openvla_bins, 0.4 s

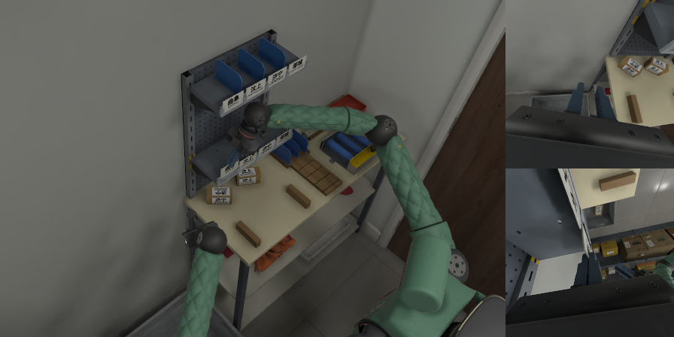R -79 -18 1750, -44 80 42, 69 60 -42, 1. L -202 208 1651, -39 -4 92, 88 -32 36, 22. Base. Camera 1656, 8 -64 -76

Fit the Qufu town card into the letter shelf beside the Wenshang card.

127 135 137 128 128 128 0 128 128 128 128 128 128 52 128 128 128
